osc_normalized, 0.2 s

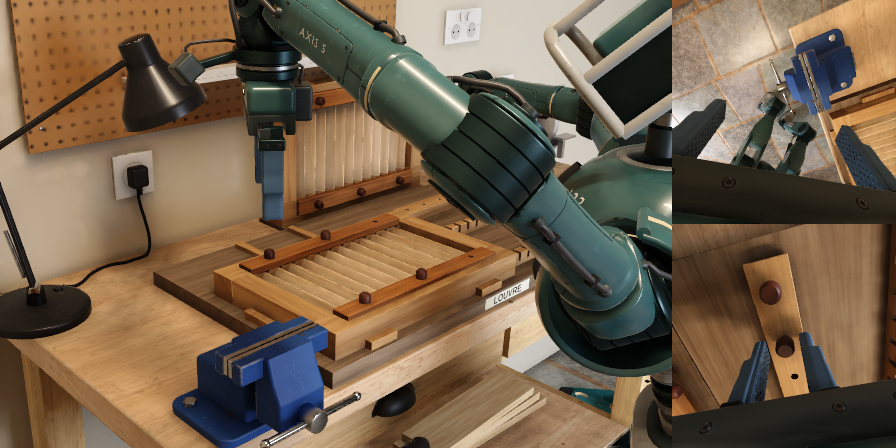R 397 -663 78, 0 0 -100, -91 42 0, 31. L 420 318 347, 0 0 -100, 50 -87 0, 110. Base. Camera 62 1058 621, 33 -87 -36, -93 -36 2

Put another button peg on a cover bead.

[-0.002, -0.002, -0.002, 0.000, 0.000, 0.000, 0.96, 0.000, 0.000, 0.000, 0.000, 0.000, 0.000, -1.00, 0.000, 0.000, 0.000]
